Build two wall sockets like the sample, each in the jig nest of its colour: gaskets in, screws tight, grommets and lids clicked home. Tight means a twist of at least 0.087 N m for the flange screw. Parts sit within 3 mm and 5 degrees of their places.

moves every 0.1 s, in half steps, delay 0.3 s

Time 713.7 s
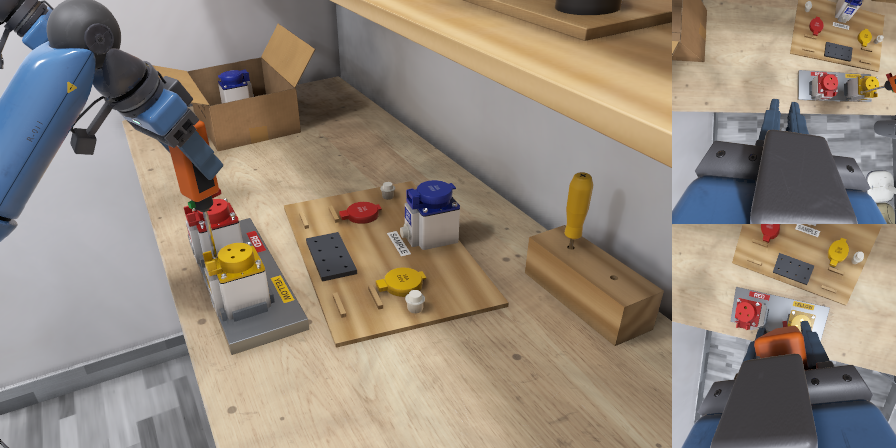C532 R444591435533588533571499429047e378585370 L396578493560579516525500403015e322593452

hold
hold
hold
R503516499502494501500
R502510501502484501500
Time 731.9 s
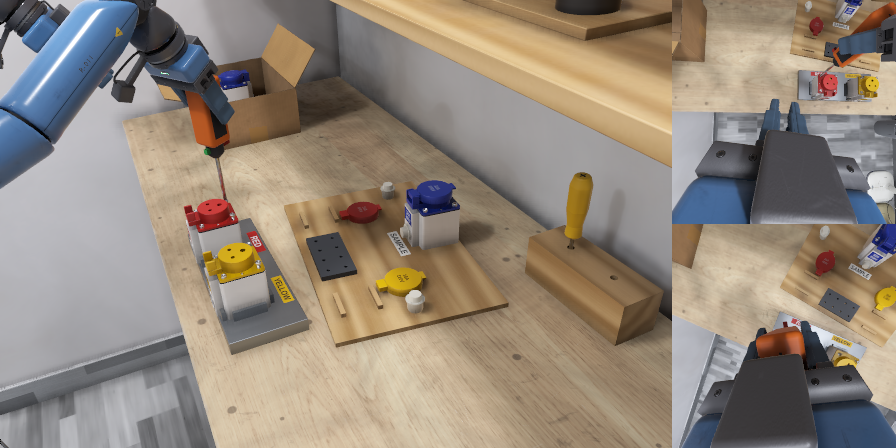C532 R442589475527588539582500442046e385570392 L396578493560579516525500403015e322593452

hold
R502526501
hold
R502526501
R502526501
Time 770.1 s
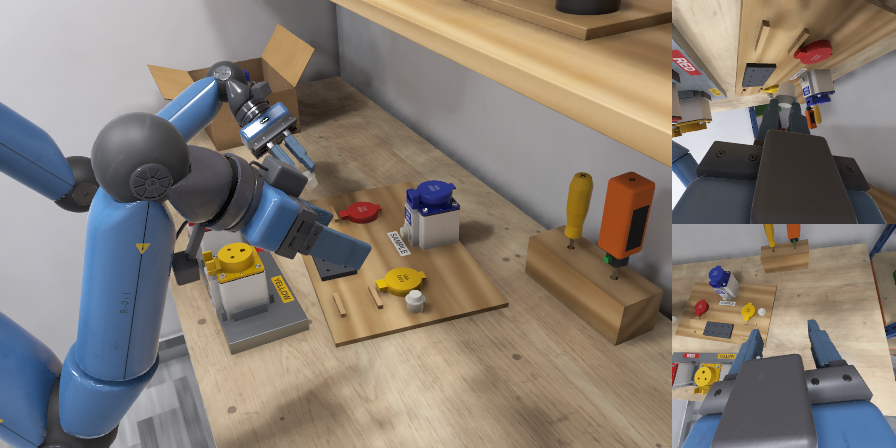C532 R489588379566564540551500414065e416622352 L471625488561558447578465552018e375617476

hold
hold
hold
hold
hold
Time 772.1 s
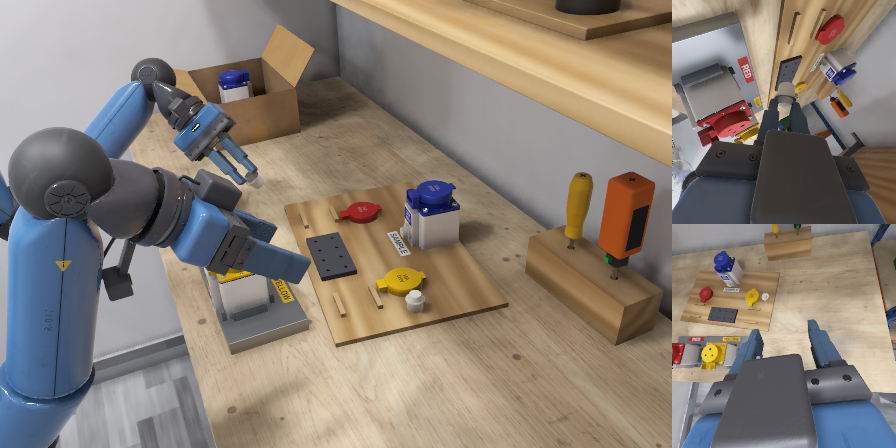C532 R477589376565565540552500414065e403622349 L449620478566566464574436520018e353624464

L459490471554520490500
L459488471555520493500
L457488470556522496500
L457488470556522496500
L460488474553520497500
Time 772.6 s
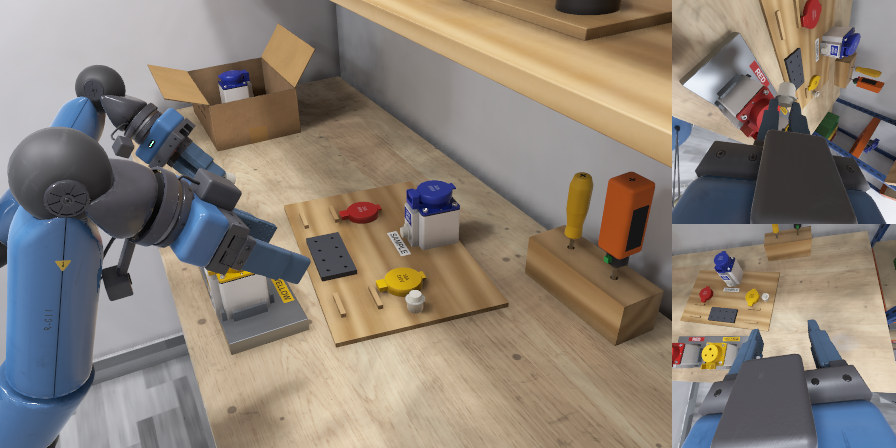C532 R477589376565565540552500414065e403622349 L437617470571569487564429470018e341629453

L463488476551516493500
L474488480544510477500
L485486486536506459500
L486484489535504453500
L480488486538502460500
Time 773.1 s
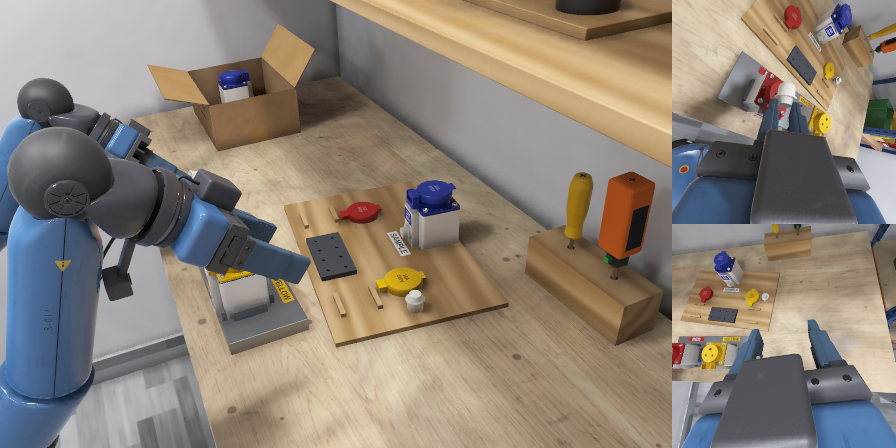C532 R477589376565565540552500414065e403622349 L426614462574567509551453428018e329632445

L469510477542502483500
L462538473544502512500
L472556481531502537500
L482568492514502550500
L489576496504500549500
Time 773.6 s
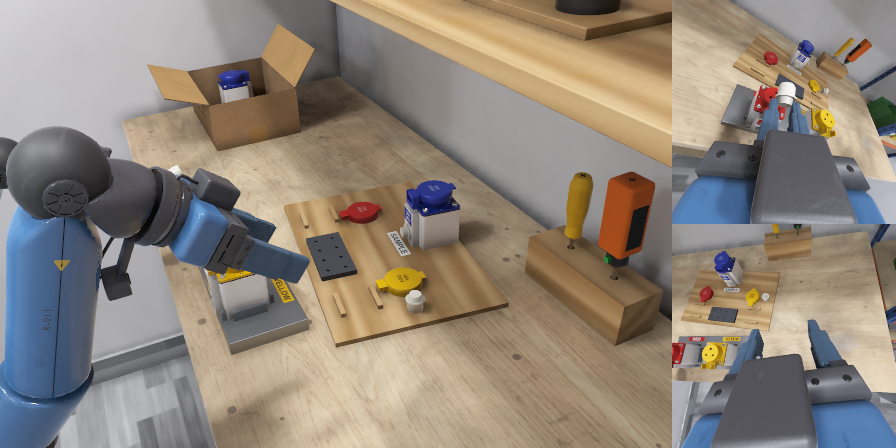C532 R477589376565565540552500415065e403622349 L420612458590535525535471411018e297630443

L490578497500500539500
L495566497498500522500
L497548501
L497524501
L498506499500500500500
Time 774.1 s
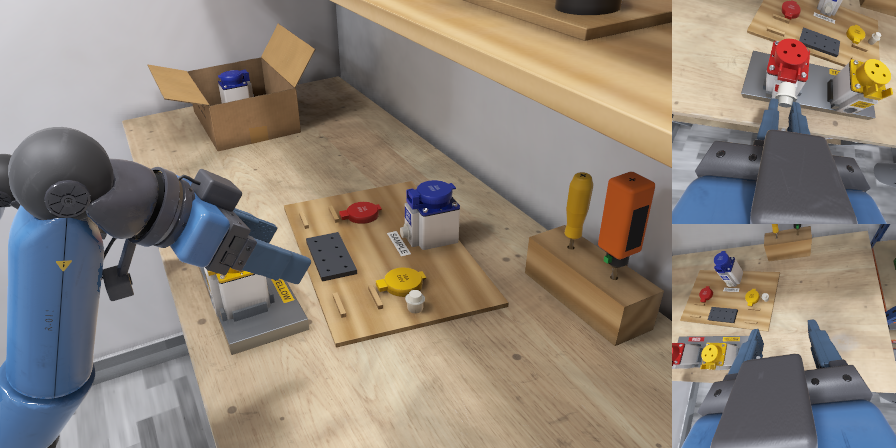C532 R477589376565565540552500414065e403622349 L415630455573562530539499408018e302631445

hold
hold
hold
hold
L499518502
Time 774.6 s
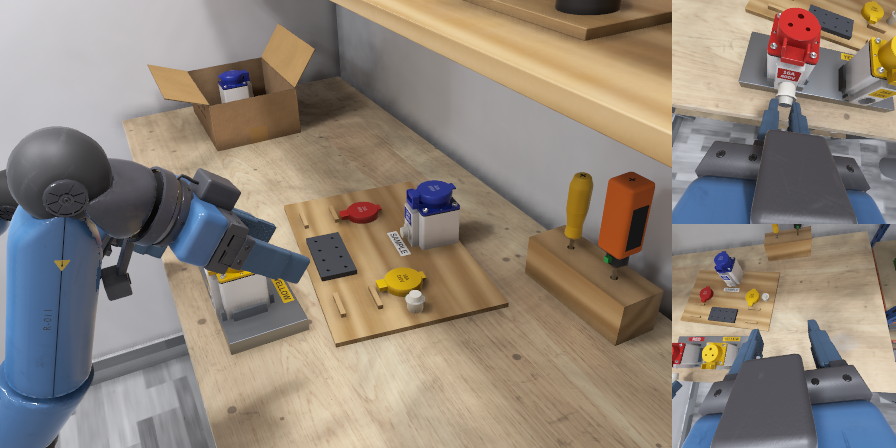C532 R477589376565565540552500414065e403622349 L415637455571564530539500408018e300630445

L500534500500502500500
L508534502501502498500
L517526507
L521514508
L523504509
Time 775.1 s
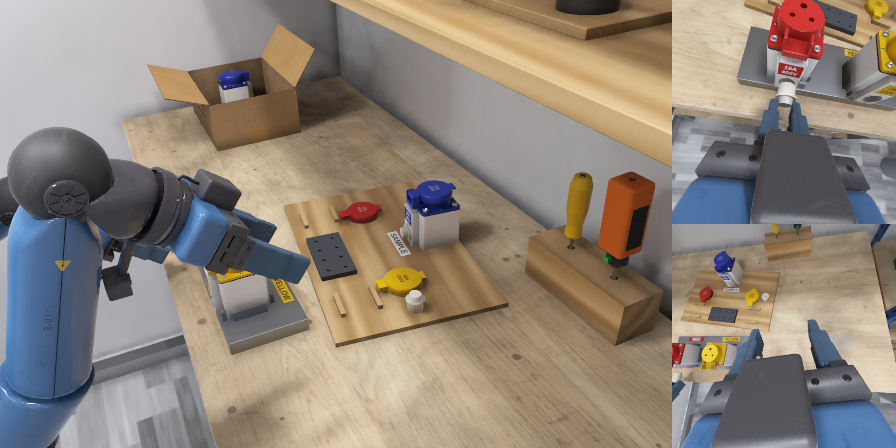C532 R477589376565565540552500414065e403622349 L415641455571565529538500408018e299630445

L521498508
L519498507
L518500508
L518502508
L518502508
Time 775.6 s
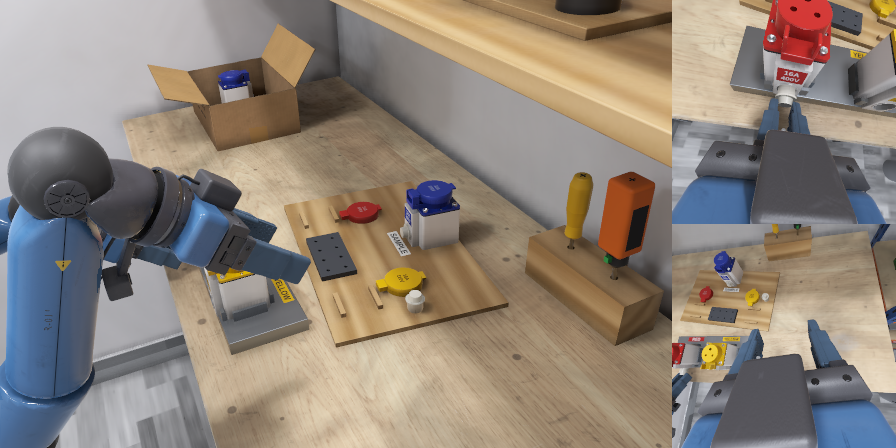C532 R477589376565565540552500414065e403622349 L420644457571564529538500407018e302631444

L523504509
L524504510
L520504509
L511504504
L502502501
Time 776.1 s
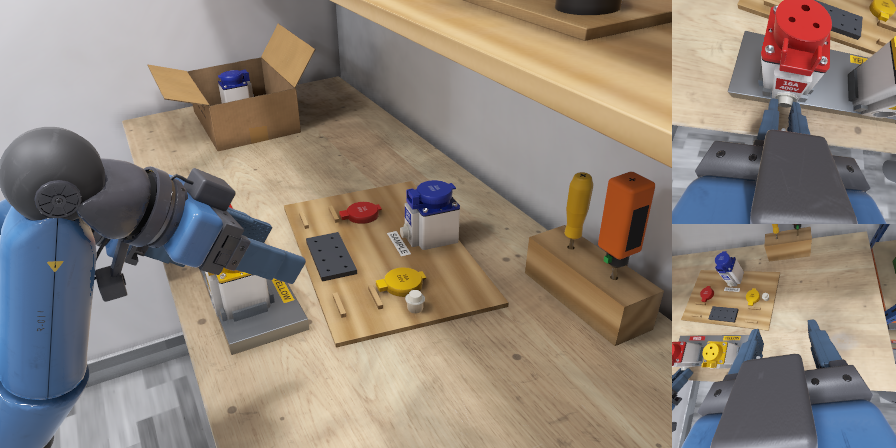C532 R476589376565564540552500415065e403622349 L422644458571564529538500407018e306632443

L500500500
hold
L502500501
hold
L502500501500500500540
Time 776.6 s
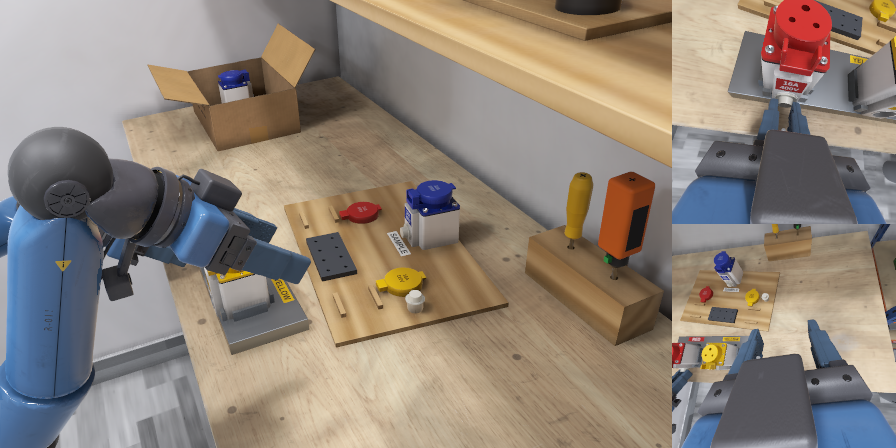C532 R477589376565565540552500414065e403622349 L422644458571564529538500407018e305631444

L502500501500500500540
L502500501500500500540
L500500500500500500540
L500500500500500500540
L500500500500500500529
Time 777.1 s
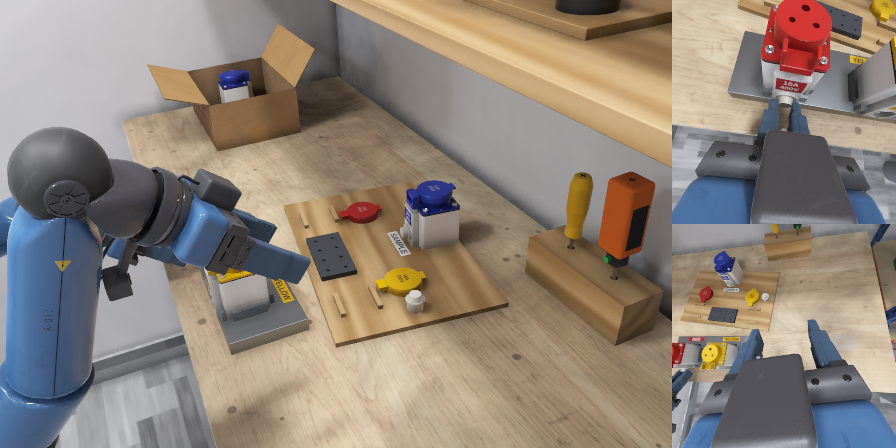C532 R477589376565565540552500414065e403622349 L422644458571564529538500407023e305631443

hold
hold
hold
hold
L498496499
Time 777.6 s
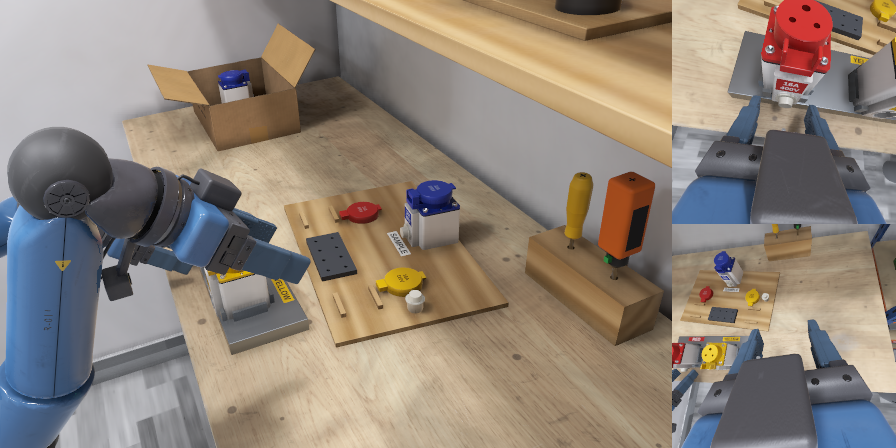C532 R477589376565565540552500414065e403622349 L423644458571564529538500408072e305631443

L495474497
L493448496
L497422498
L507404504499502502500
L538412518498502503500
L571436530499504506500
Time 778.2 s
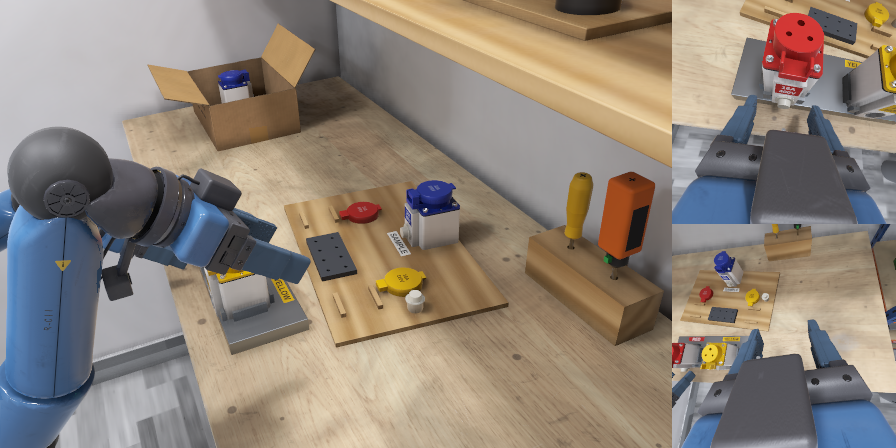C532 R477589376565565540552500414065e403622349 L422639457571564529538500407074e306632443

L592470540498504508500
L604498545497504510500
L605512546498506508500
L604518545498506508500
L604520545498504508500
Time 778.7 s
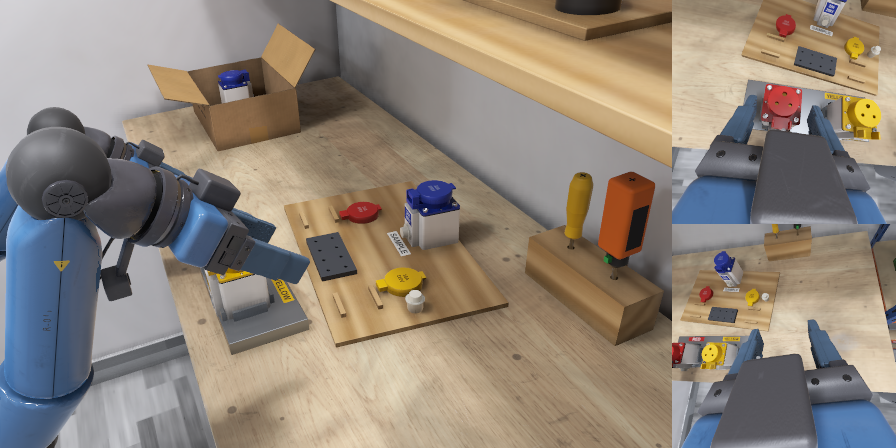C532 R477589376565565540552500414065e403622349 L435620463569567526535500406074e333632444

L604520545498504508500
L605522543499504506500
L606522544499504506500
L604522545498506508500
L602522544496506507500
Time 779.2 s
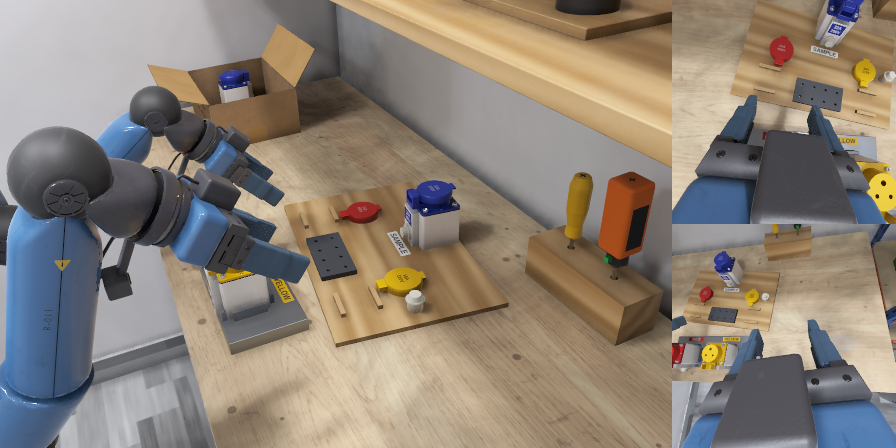C532 R477589376565565540552500414065e403622349 L464624476564574521531501405074e359623451

L597520541497504505500
L587520537499504506500
L560526524
L531532511499500502500
L510526503
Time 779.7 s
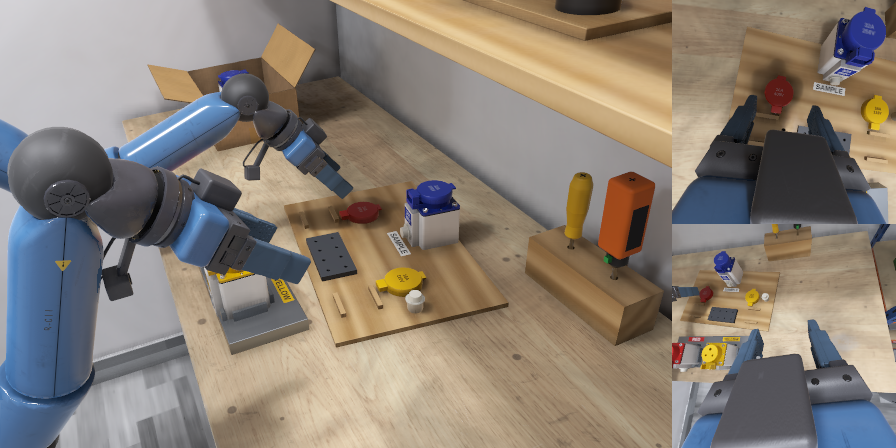C532 R477589376565565540552500414065e403622349 L492630488560579516526500404074e383605459

hold
hold
hold
hold
hold
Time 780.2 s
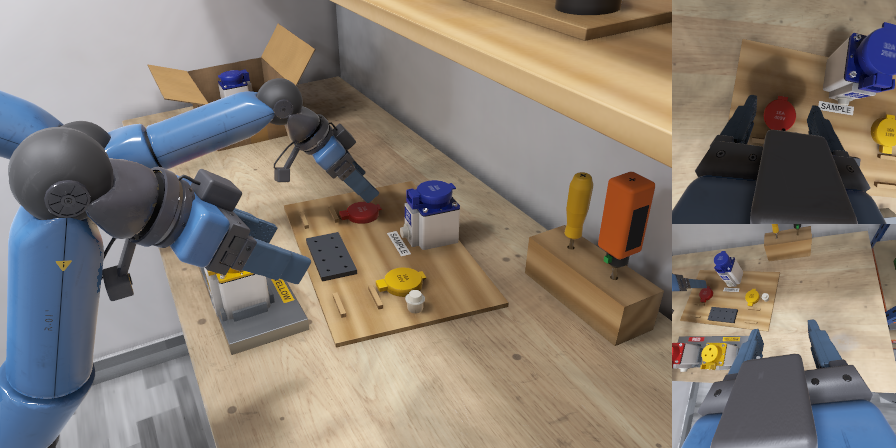C532 R477589376565565540552500414065e403622349 L501635492558580515525500403074e390596462

L501500498
hold
L500500500
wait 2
L500516500
L500532500
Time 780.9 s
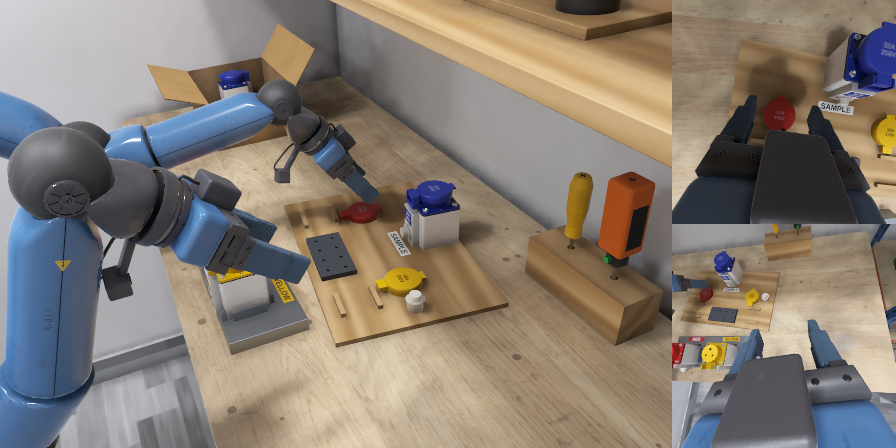C532 R477589376565565540552500414065e403622349 L501636492558580515525500403074e390596462

L497540501
L499540502501500498500
L500538500
L498530499
L498516499
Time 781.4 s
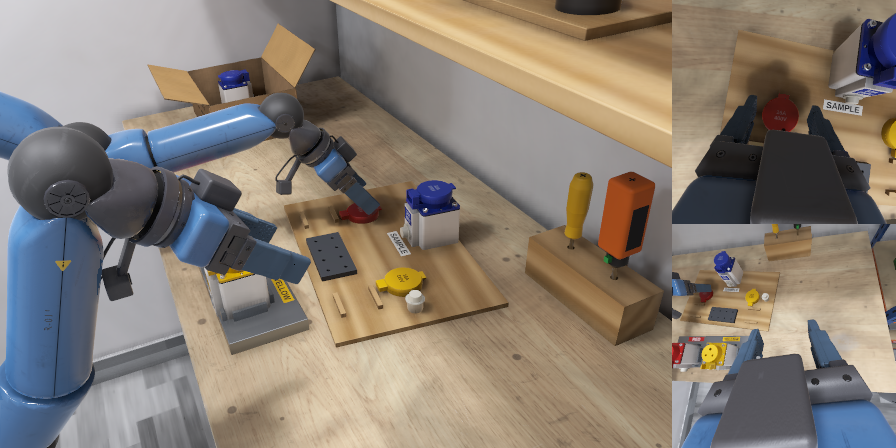C532 R477589376565565540552500414065e403622349 L501642492558580515525500403074e390596462

hold
hold
hold
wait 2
L500498500
hold
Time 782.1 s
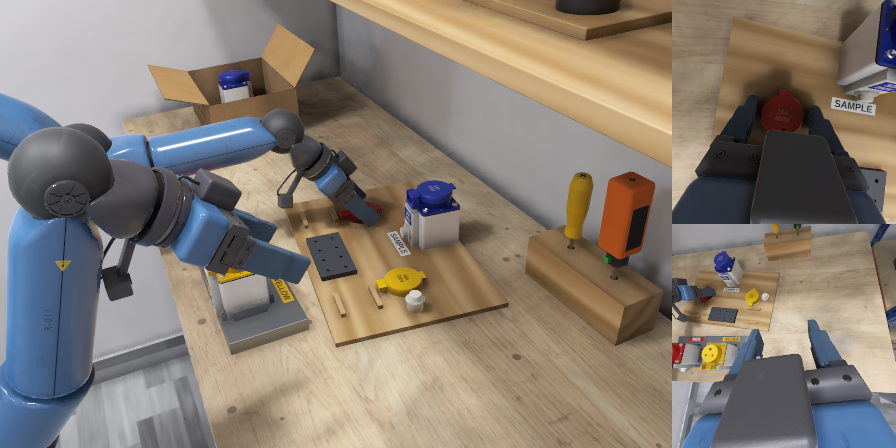C532 R477589376565565540552500414065e403622349 L501648492559580516525500403074e390596462

hold
hold
L499500502500500500476
hold
L500498500
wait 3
L498486499
L498462499
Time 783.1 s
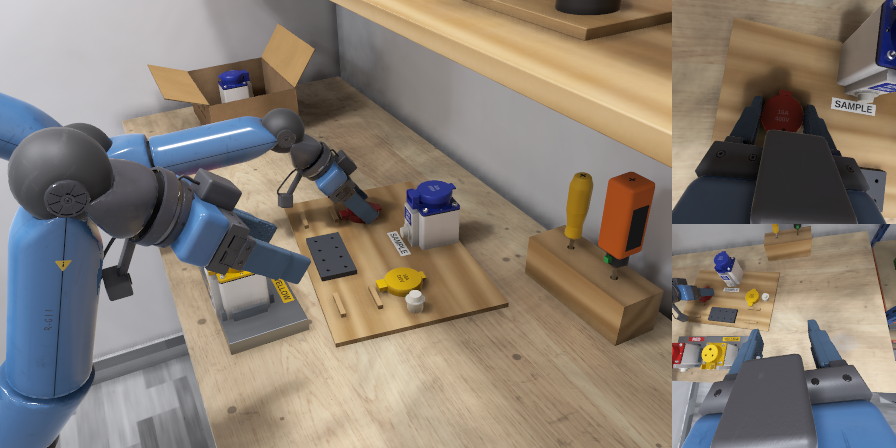C532 R477589376565565540552500414065e403622349 L501648492558580516525500403060e390596462

L485438494
L462420485500498500500
L437424472500496500500
L414442461500494500500
L398460456500494500500
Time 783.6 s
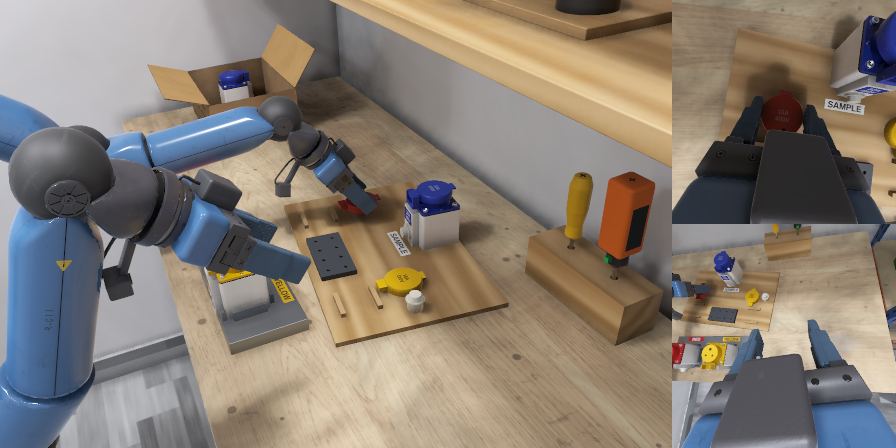C532 R477589376565565540552500414065e403622349 L500640492559580516525500403059e388598462

L395468454499494502500
L395472454499494502500
L395472454500494500500
L395472454500494500500
L395472454501494503500
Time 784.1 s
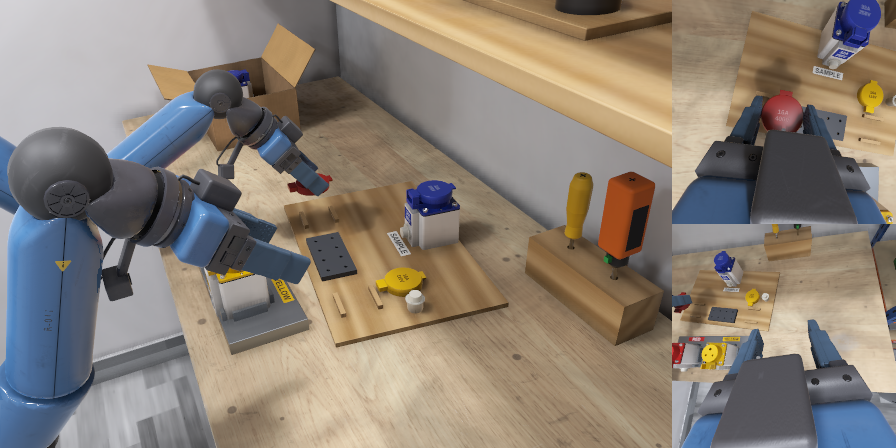C532 R477589376565565540552500415065e403622349 L477625482558579518530500405059e373614455

L398474456501494503500
L406478459499494502500
L429494470
L462518482500498500500
L485526494
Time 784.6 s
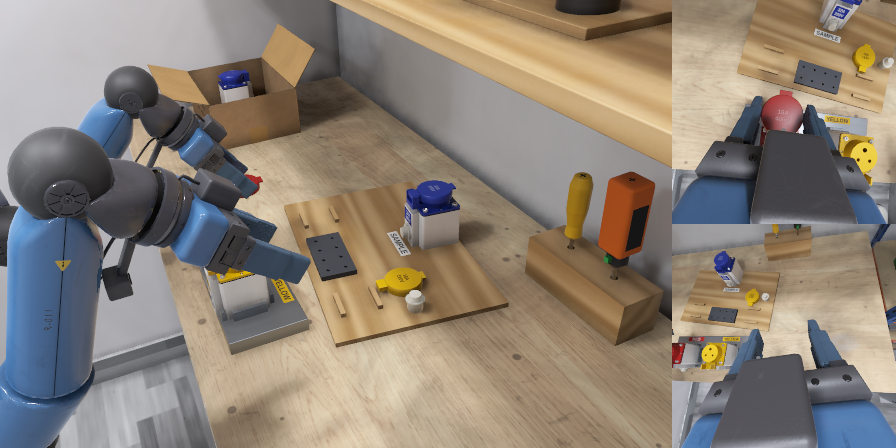C532 R477589376565565540552500415065e403622349 L448617469557579522535500406059e356625448

L497514498
hold
hold
hold
L500502500
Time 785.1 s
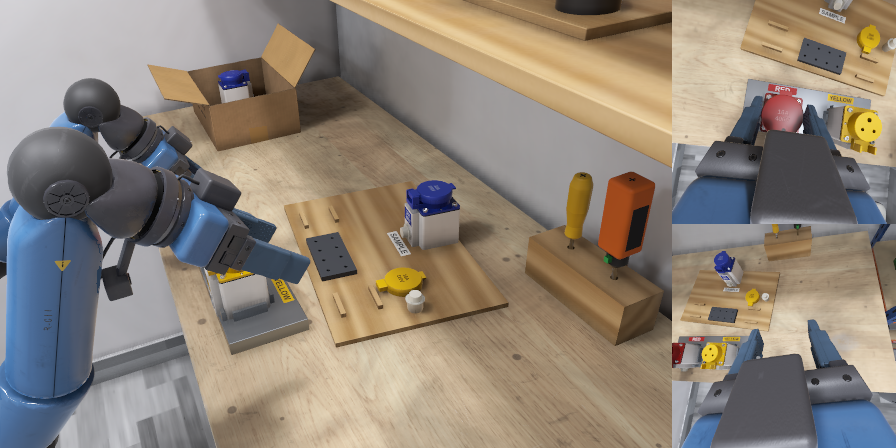C532 R477589376565565540552500414065e403622349 L438620465557579523537500407059e347628446

L500506500
L502510501
L503510499
L501510498
L500512500
L500510500
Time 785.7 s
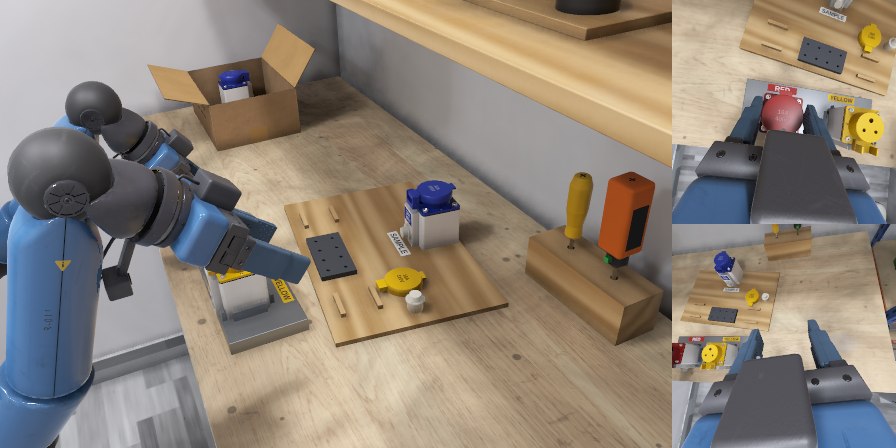C532 R477589376565565540552500414065e403622349 L438621465556579523537500407059e347628446

hold
hold
L500508500
L500514500
L497520501
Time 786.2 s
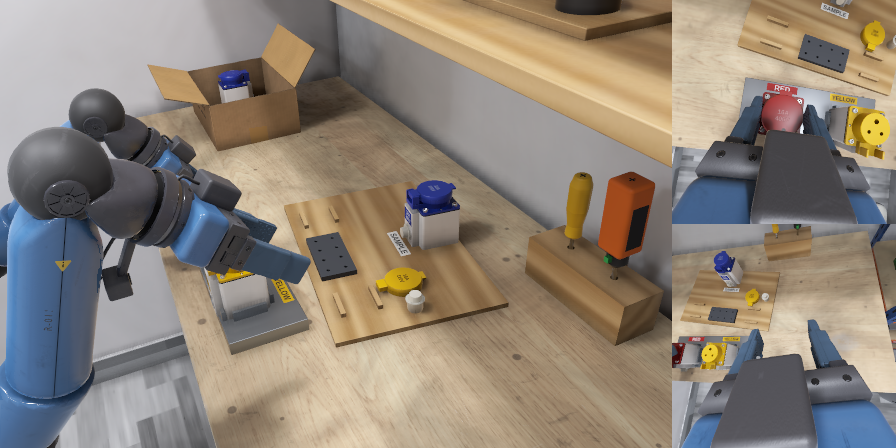C532 R477589376565565540552500414065e403622349 L439623464557579523537500407059e345629445

L497526501
L497526501
L497524501
L497514501498500508500
L497502501
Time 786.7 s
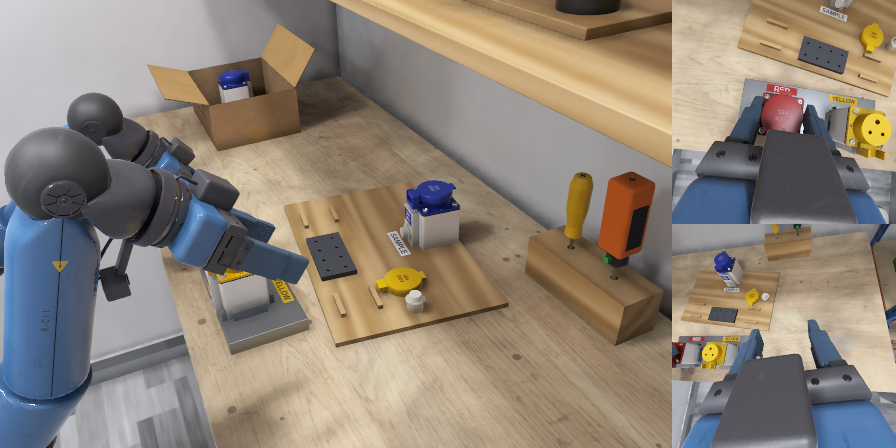C532 R477589376565564540552500414065e403622349 L439624464558578523537500407059e343629445

L497500501
hold
hold
R498498499500500500471 L497500501500500500510
L500500500500500500509
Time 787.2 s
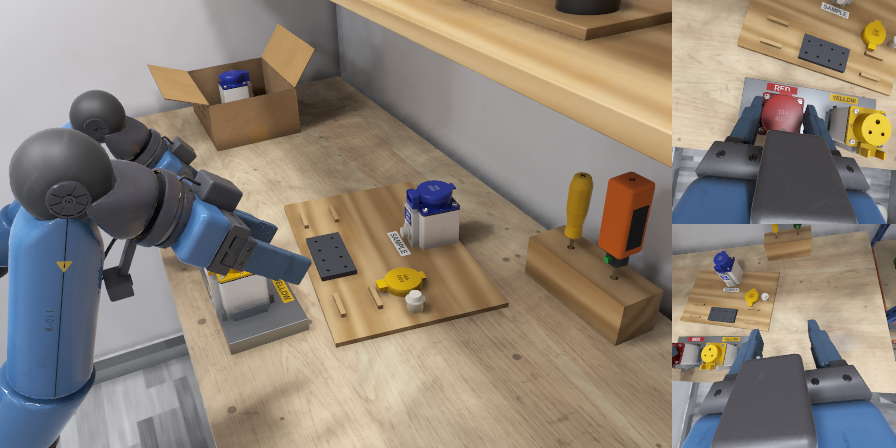C532 R477589376565565540552500414065e403623349 L439624464556579523537500407059e345629445

L500500500
hold
hold
hold
hold
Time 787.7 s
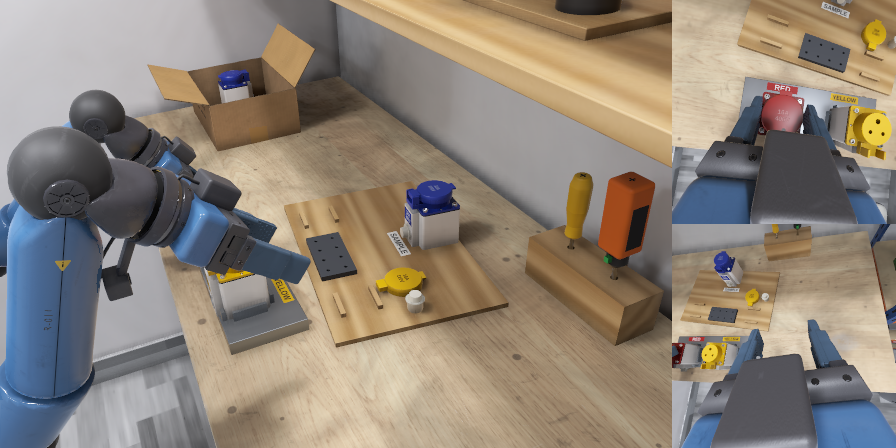C532 R477589376565565540552500415065e404622349 L439624464556579523537500407059e345629445

hold
R501502503502502501500 L500496500
R507508511508508510500 L499476502
R516516521518514517500 L496454507
R527526530528524528500 L488444528502502497500
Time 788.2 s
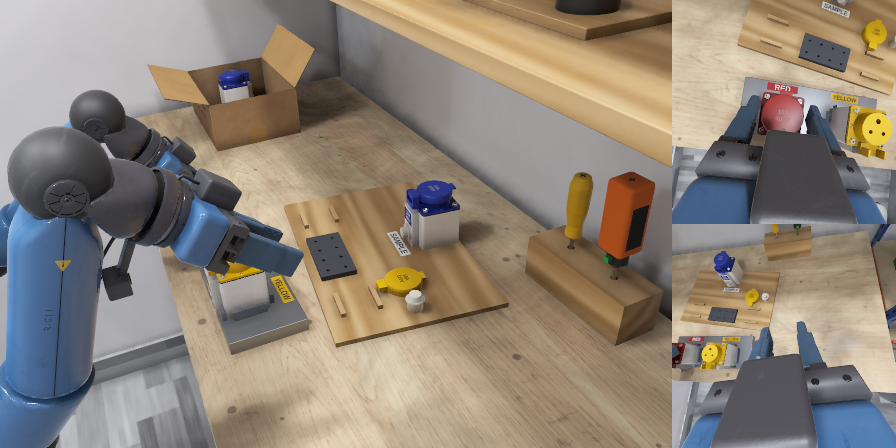C532 R477589376565565540552501414036e403622349 L439624464556580523537500407068e345629445

R533534538536530537500 L479442555502504492500
R535538544539534539500 L471440576503506488500
R535538546540536542500 L465438586504508486500
R535538546539536544500 L463438590505508487500
R535536546537538543500 L464440588505506487500
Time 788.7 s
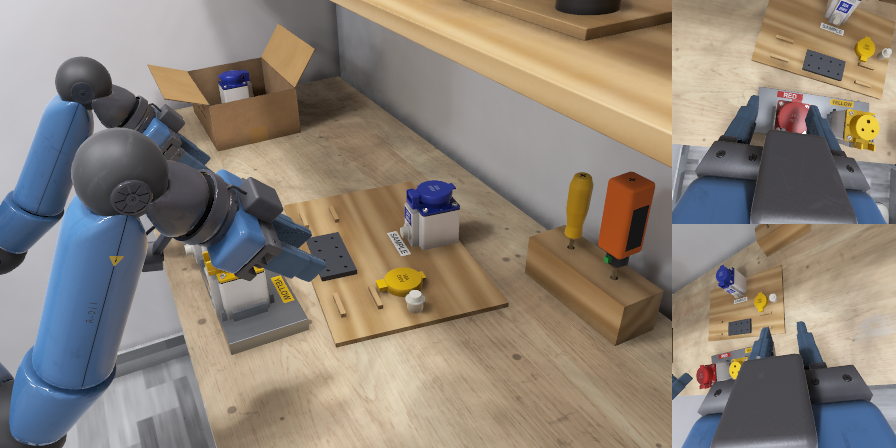C532 R484596384557570543530532410036e406621351 L435611473560577522535500406068e350627448

R536538545535538544500 L465442584505506487500
R536536545532538544500 L469446577504506489500
R535538544530540548500 L476458560503504490500
R535536544530540548500 L484474539501502494500
R536536545527540549500 L492486518
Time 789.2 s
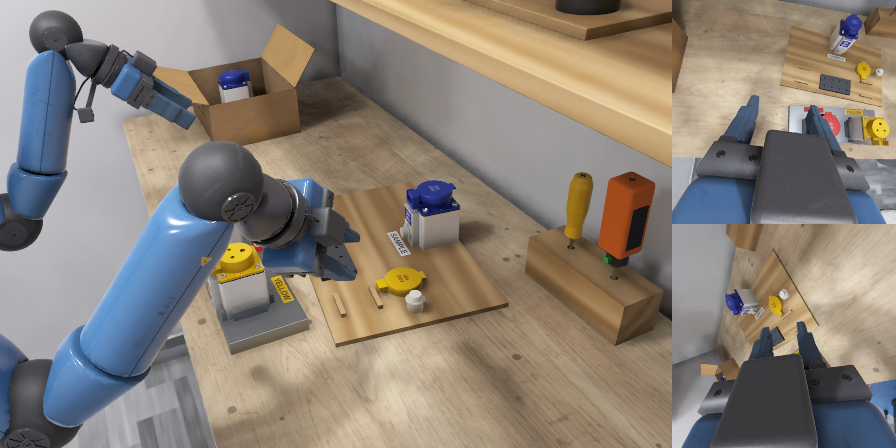C532 R494607397543575551478563426036e411618354 L425594497571567521528500404068e351625462

R537536543525540547500
R537536543523540548500
R535538544521542552500
R535536544518542552500 L500500500
R537536543516542551500 L499500502
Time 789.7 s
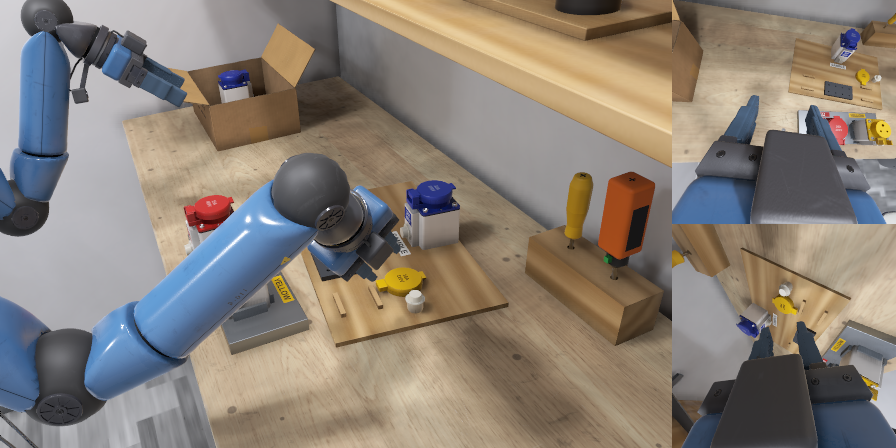C532 R504617409528577557427556460036e419611358 L422589504574565520527500404068e351623469

R536532542515540549500
R530530539513536545500
R525522529510528534500
R517514519507518523500
R507506509503510511500
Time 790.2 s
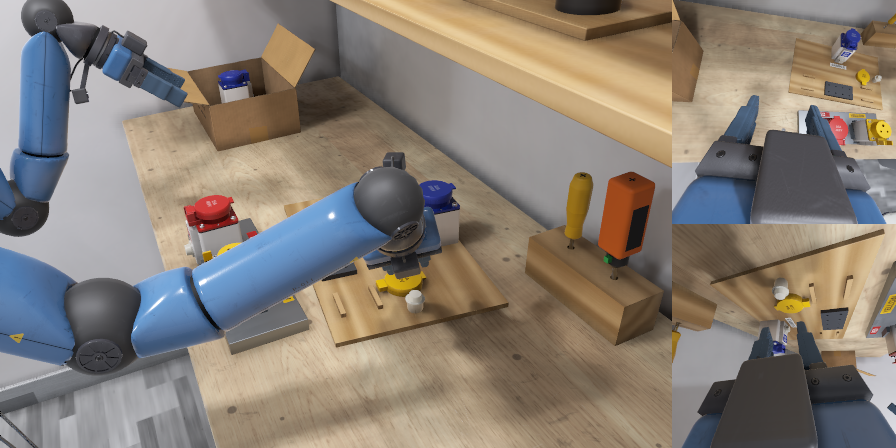C532 R513627421512578562401515500036e430599363 L422589504574565520527500404068e351623469

R502500501
hold
hold
R500500500
hold
